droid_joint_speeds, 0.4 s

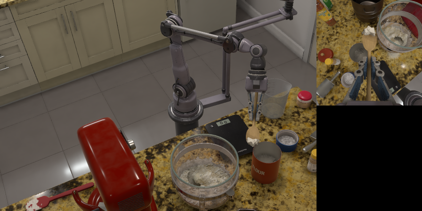R joints -36 -8 84 -30 76 -110, 394 144 1179, 49 -25 -84, -49 -87 -3, 10. Camera 1372 -409 2345, -70 14 -70, 29 95 -9

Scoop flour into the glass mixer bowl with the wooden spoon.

[0.46, -0.02, -0.08, 0.24, 0.01, 0.07, 1.00]
